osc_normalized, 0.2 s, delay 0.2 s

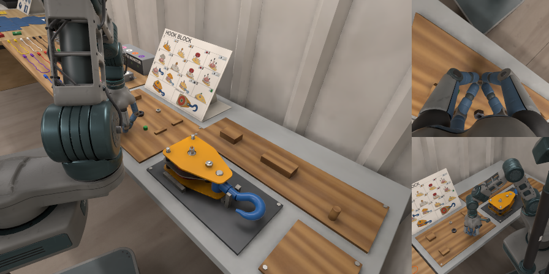R 324 308 31, -1 0 -100, -13 99 0, 15, tips 0 -17 157, 17 0 157, 0 17 157, -17 0 157. Base. Camera 252 -461 540, 38 70 -60, 90 -44 5

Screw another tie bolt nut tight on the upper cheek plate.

[0.105, -0.283, 0.152, 0.006, -0.001, 0.525, 1.00, 0.000, 0.000, 0.000, 0.000, 0.000, 0.000, 0.000, 0.000, 0.000, 0.000, 0.000, 0.000, 0.000, 0.000, 0.000]
